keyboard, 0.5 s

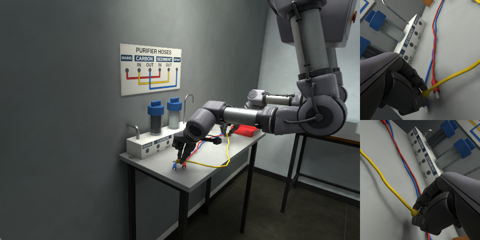R 264 374 1099, -20 96 20, -97 -17 -16, 7, tips 13 34 124, 21 57 126, 5 55 125, -12 41 56, -27 39 52. L 25 374 778, -26 96 8, 11 12 -99, 6, tips 12 -33 124, 21 -55 126, 5 -54 125, -12 -42 56, -27 -39 52. Base. Camera 421, 1 27 96, 100 -4 0

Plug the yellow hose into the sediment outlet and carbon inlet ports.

R> a77 r2 s28 k1 q18 j5 x7 thumb 1 4 -3 index 0 -3 -1 middle 0 -2 -1 ring 0 2 -1 little 0 1 -1 L> a26 r1 w50 i3 e19 x6
